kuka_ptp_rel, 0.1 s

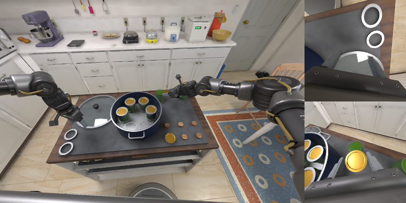R joints 84 25 -111 78 -16 -7 -85, 720 -80 148, 54 55 -64, 71 -70 0, 66. L joints 104 59 -125 106 -66 1 -62, 455 445 126, 0 0 -100, 30 95 0, 83. Torso joints 808. Camera 130 4 684, 68 3 -73, 4 -100 0

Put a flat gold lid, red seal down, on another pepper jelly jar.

R: PTP_REL {A1 -0.06, A2 -0.04, A3 -0.02, A4 -0.04, A5 0.05, A6 -0.03, A7 -0.03}
R: GRIP(61.9)
L: PTP_REL {A1 -1.50, A2 1.82, A3 -0.25, A4 -2.03, A5 1.11, A6 -0.48, A7 -0.02}
